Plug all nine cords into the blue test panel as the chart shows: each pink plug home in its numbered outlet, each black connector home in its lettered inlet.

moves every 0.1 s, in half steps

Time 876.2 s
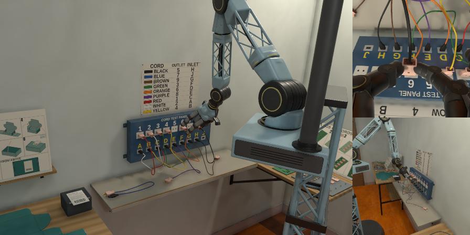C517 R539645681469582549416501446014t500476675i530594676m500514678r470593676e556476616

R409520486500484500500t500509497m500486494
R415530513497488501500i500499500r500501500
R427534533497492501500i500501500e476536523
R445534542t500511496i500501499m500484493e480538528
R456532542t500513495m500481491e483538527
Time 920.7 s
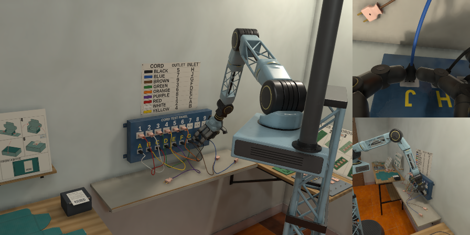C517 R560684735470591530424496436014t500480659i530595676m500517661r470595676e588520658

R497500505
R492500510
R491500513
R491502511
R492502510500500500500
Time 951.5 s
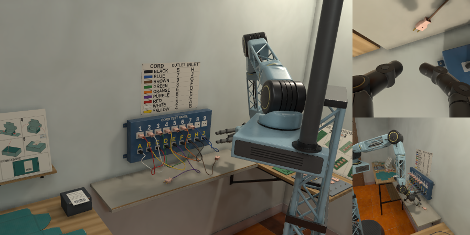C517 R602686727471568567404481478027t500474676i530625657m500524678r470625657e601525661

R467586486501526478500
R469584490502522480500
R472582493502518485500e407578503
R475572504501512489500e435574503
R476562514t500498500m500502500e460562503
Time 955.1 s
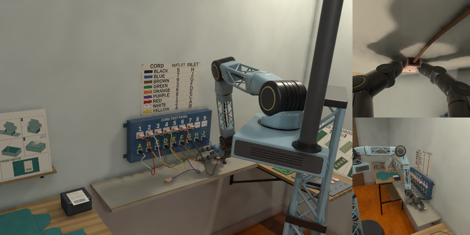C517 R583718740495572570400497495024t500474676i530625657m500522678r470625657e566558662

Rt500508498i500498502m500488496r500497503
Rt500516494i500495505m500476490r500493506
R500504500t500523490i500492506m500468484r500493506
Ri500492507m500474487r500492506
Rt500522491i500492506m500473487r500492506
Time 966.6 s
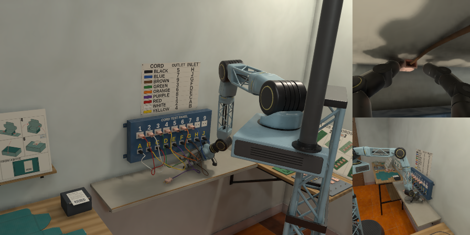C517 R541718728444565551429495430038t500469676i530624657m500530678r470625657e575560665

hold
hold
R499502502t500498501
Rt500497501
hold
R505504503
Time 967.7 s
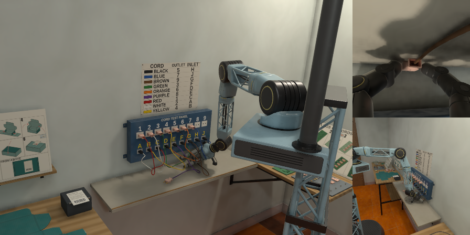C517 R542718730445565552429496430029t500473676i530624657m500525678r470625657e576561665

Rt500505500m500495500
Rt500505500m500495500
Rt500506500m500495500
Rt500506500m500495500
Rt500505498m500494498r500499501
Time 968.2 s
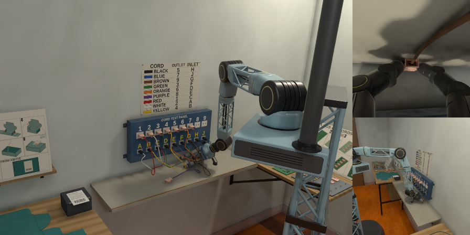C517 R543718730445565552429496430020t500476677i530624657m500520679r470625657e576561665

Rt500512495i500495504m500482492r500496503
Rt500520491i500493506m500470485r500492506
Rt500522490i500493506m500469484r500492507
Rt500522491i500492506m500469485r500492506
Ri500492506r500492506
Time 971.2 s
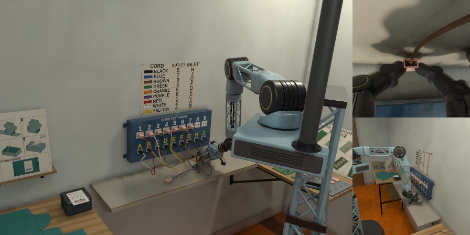C517 R555716725444566551429494430014t500480675i530595676m500517677r470594676e583557666

R570496523501500503500
R574494523501500503500t500516494i500499501m500476489r500499500
R574490523t500510497i500497502m500484494r500497501
R574486523499500502500t500508497i500498501m500487495r500498501
R572484524499502502500t500509497i500499500r500501500e551496503
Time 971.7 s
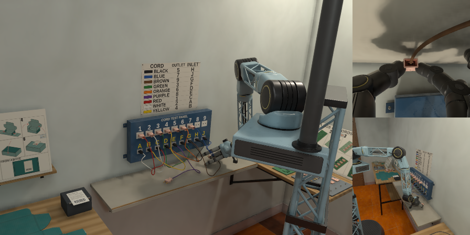C517 R576713731443565550429492430015t500479676i530592677m500517677r470592677e596557668

R572482524i500501500e549494502
R572480522500504500500e543492501
R567472519
R558462514500504500500
R543448505500504500500
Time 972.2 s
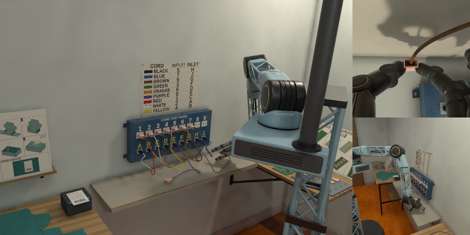C517 R594705736444565552427492432015t500479676i530594677m500517677r470594677e607553667

R524440497500506500500
R512446495t500510496i500501499m500484494
R506460497500502500500
R504480497t500509497i500500499m500486495
R501494498
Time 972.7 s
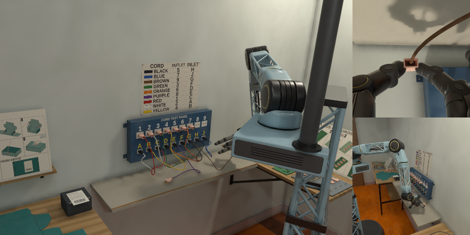C517 R596695735446565554425492434015t500479675i530594676m500517678r470594677e607542666

hold
Rm500486494
hold
hold
R500478500
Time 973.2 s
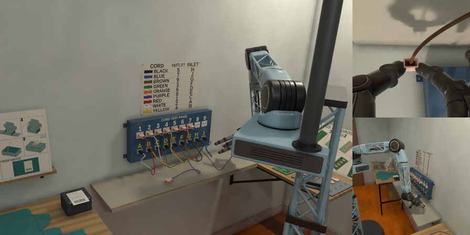C517 R596694735446565554425492434015t500479676i530594676m500517677r470594677e607542666

R502456501
R502438501t500510496i500501500m500484494
R501432498499500502500t500509497m500486495e502438483
R497426496t500510496m500484494e503432479
R491426491499502502500e495430477
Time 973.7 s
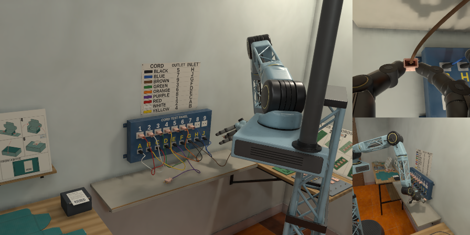C517 R597677735446564554425491435015t500479675i530595676m500517678r470594677e607527662

R480428487
R469432481
R466440474
R461442472500502500500t500509497m500486494
R456444469
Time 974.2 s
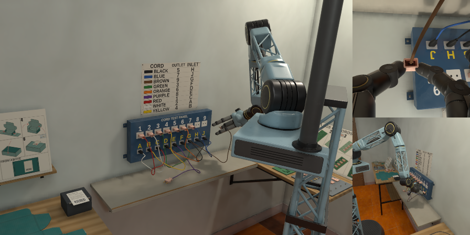C517 R589661730446564555424491436015t500479675i530595676m500517678r470594677e601509654

R454446468500502500500
R452454467499502502500
R450466463498502499500
R445488467498502499500
R443508480
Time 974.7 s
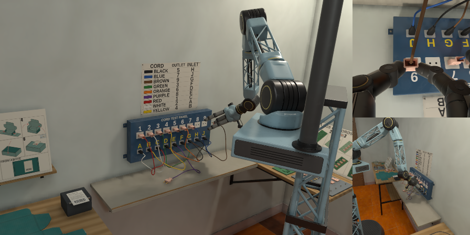C517 R574651720448565556422491438015t500479675i530595676m500517677r470594677e592497647

R451522505500502500500
R464526528
R474524534e494526515
R481518526t500510496m500484493
R491508513t500513495m500481492
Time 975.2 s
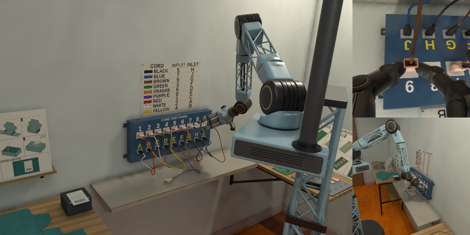C517 R566657726448565556422491438015t500479675i530595676m500517677r470594677e587503650

Rt500511496i500499501m500483493
Rt500509497m500486495
hold
hold
R497498505498500499500
R491498511497502501500
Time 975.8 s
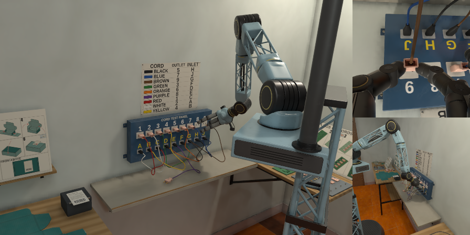C517 R566657727448565556422491438015t500479675i530594677m500517678r470594677e587503650

R488498514497504501500
R489500512
R491498509
R493498508
R495500509
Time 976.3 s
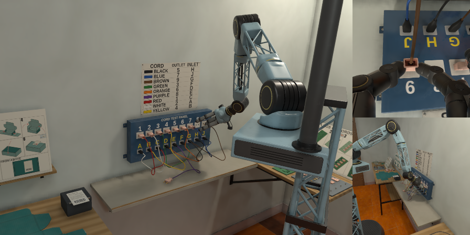C517 R563657730449566556421490440015t500479675i530594677m500517678r470594677e586503650

R494500506
R494500506
R494498506500502500500
R497500505
R497500505t500511496i500501499m500482493
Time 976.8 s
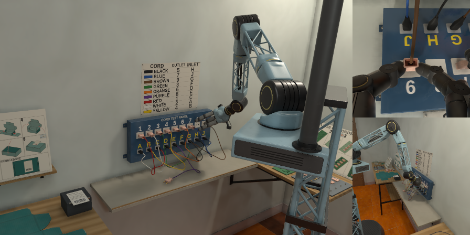C517 R562657731450566556420490441015t500479675i530594677m500517677r470594677e585504650

R498500504t500513495m500479491
Rt500516494m500476489
R498500504t500519492m500471486r500501500
R493500508t500521491m500468484
R491500513
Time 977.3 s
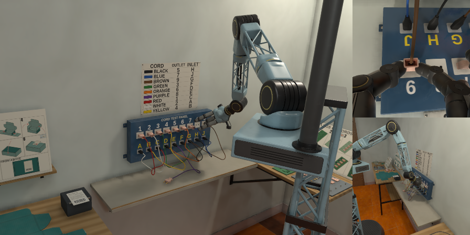C517 R561657732450566556420490441014t500480675i530595676m500517677r470595676e585504650

R489502517
R490502515
R489500517
R487504520
hold
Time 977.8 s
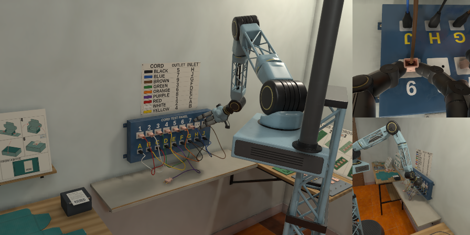C517 R560657734450566556420490441013t500480675i530595676m500517677r470595677e584505650

hold
R492502510
R496500507
hold
hold
hold
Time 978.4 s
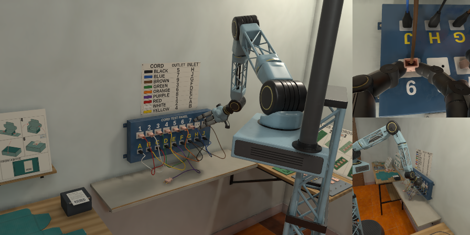C517 R560657734450566556420490441013t500480675i530595676m500517677r470595677e584505650

R497500505t500515494m500476489
R498500504t500505498m500491497
Rt500499500m500500501
Rm500501500
R498500504t500499500
R499498502
R502482496t500497500m500502500
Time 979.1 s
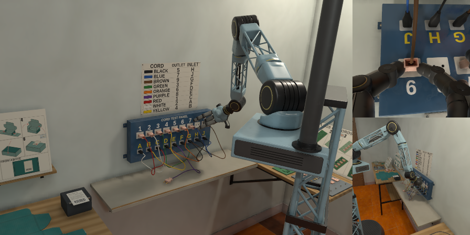C517 R560657734450566556420490441018t500478675i530595676m500519677r470595677e584505650

R503462490500498500500t500497500m500503500
R505452475496496495500i500502499r500502499
R503452461492492489500i500515492m500503500r500515491
R496458445488486484500i500517491r500521487
R490464435483484481500t500499501i500517490m500502501r500520487
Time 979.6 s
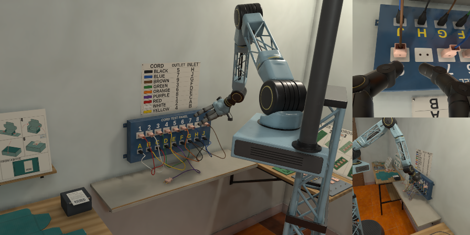C517 R560645724452573548424493435024t500475675i530609669m500523678r470610668e585492642

R490466435482482479500i500515490r500514490
R491468438484482480500i500513490r500510493
R493474450486486483500r500507494
R494482465489490487500i500505495r500505496
R497492480
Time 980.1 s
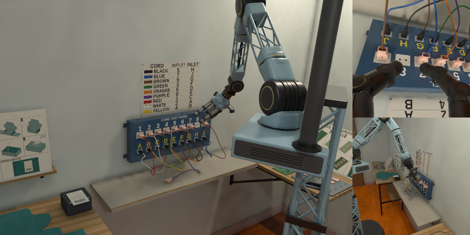C517 R558638711458584534432495427027t500474676i530623658m500524678r470621660e583479630

hold
Rr500504496
Ri500501500
R498500495500498500500t500499500m500501500
R491504475500490500500t500496500m500503500r500504496
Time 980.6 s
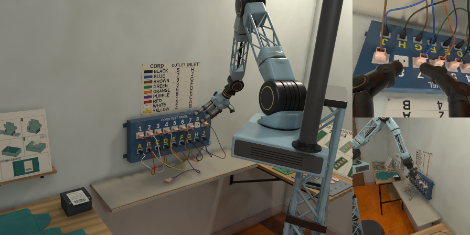C517 R558638710458585533433495426027t500474676i530625656m500524678r470622660e583479630

R482508449500480500500r500503497e506494497
R475512429500470500500t500497500e507494495
R472514414500464500500
R468516409498462499500
R468516409498462499500r500503497
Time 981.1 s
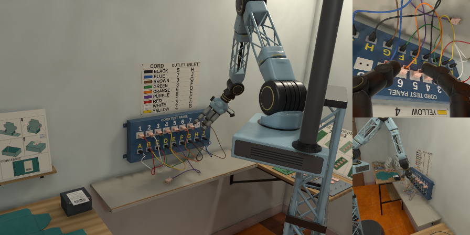C517 R551642688451585519458496410033t500470676i530625657m500527678r470621660e583477628

R468516409499460502500
R470516410499460502500
R469516412498462499500r500503497
R466520413498462499500
R466530417499462497500e481514510
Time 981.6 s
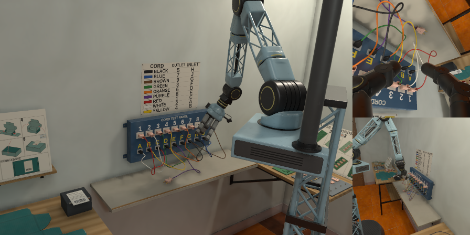C517 R542647664447585500492496400033t500470676i530625657m500527678r470619662e579477627

R465542426500462496500r500503497
R464554437500462496500
R461566442499462493500r500506495
R463572447500462491500r500507494
R464574450502464492500
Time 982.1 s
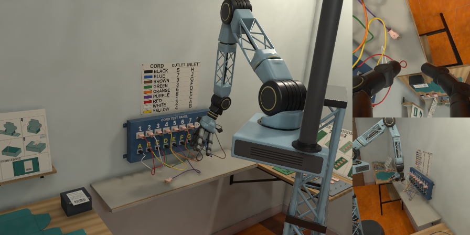C517 R532664647455588483528496404033t500470676i530625657m500527678r470623659e568487634

R463574452504464493500
R461576451505464491500
R464580457505468491500
R469586465504474493500e458574527
R478590481504484497500e475580537
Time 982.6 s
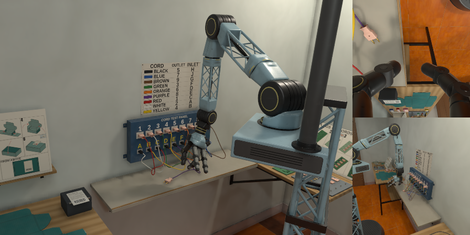C517 R523686636467591475554496416033t500470676i530625657m500527678r470625657e553505640

R485590494503492499500e483584539
R487588502e490584538
R486582508e493580533
R482564524e487566520
R472544537e477548505
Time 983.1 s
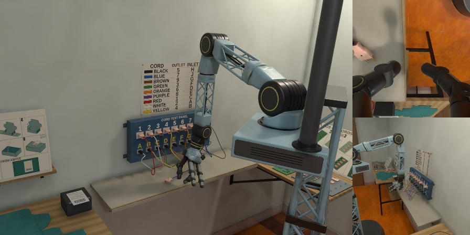C517 R519707639468591474556496417033t500470676i530625657m500527678r470625657e548527648

R466526545e469530494
R465514547
R467506548
R468506546
R467506548
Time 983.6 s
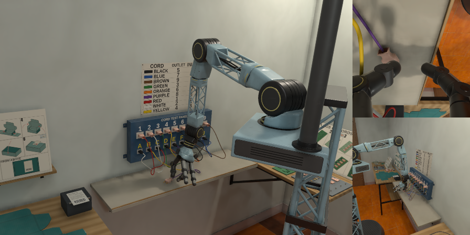C517 R510711652468591474556496417033t500470676i530625657m500527678r470625657e539533645

R465506547
R471506544
R476506535
R486502522
hold
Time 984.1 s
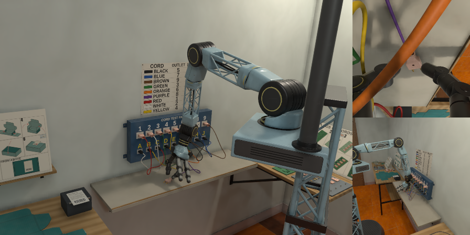C517 R504712661468591475556497417033t500470676i530625657m500527678r470625657e534538643

hold
hold
hold
hold
hold
R499514497
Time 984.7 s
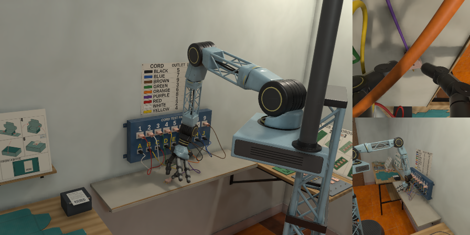C517 R504712661468591475556497417033t500470676i530625657m500527678r470625657e534538643

R498528495
R498530495
R501524498
R503514499
hold
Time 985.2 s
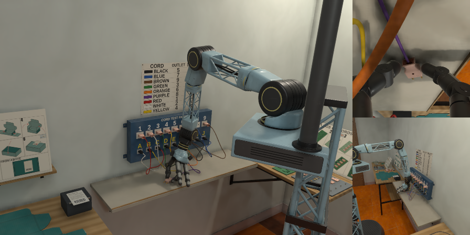C517 R503718660468591475556497417033t500471676i530625657m500527678r470625657e534543644

R501506498498500499500
hold
hold
R505504496
R508504493t500501500m500497500
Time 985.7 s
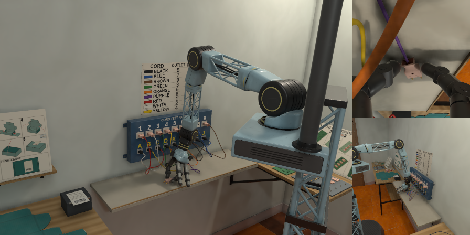C517 R504718660468591475556497417034t500470676i530625657m500527678r470625657e534543644

Rt500505500m500494500
hold
Rt500505500m500494500
Rt500505500m500494500
Rt500505500m500494500
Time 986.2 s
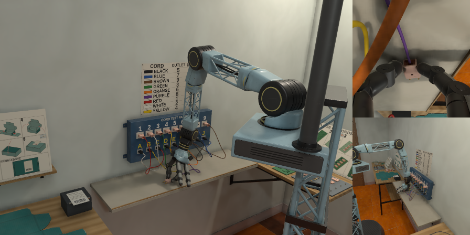C517 R504717660468591475556497417022t500474676i530625657m500519679r470625657e534543645

Rt500505500m500494500
Rt500504499m500493498
R502506496t500514495i500497503m500480491r500497503
Rt500522491i500493506m500468483r500493506
Rt500525490i500492507m500466481r500491508
